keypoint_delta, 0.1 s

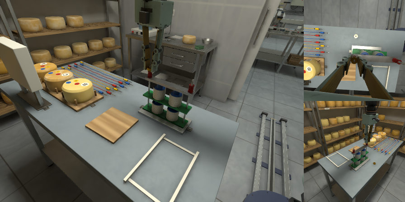R 9 248 642, 0 100 1, 78 1 -63, 29. Base. Camera 496, 3 56 83, 100 -6 0

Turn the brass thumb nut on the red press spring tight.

R500498500507500499492500498 B500500500
